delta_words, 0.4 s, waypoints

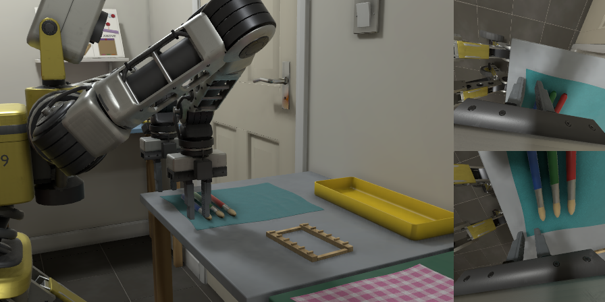R -62 314 941, 0 100 0, 92 0 39, 21. L -152 315 1146, 0 100 0, 92 0 39, 24. Base. Camera 347, 0 20 98, 100 1 0

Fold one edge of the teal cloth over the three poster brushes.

R right 1 down 22 tipaway 0 open 4 L down 21 tipaway 0 B500500500
